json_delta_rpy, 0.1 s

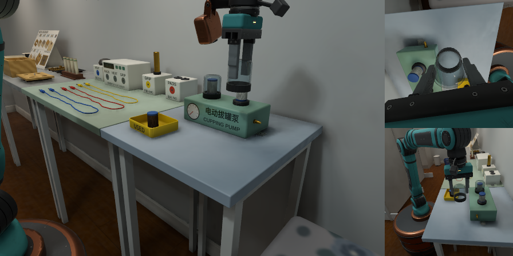R 497 -550 187, -1 0 -100, -100 -2 1, 56. Camera -52 -805 275, 76 54 -36, 58 -81 1

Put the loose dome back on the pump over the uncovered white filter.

{"arm": {"position": {"x": 21.1, "y": 6.9, "z": 3.0}, "rotation": {"roll": 0.0, "pitch": 0.1, "yaw": 3.1}, "grip": 0.42}}
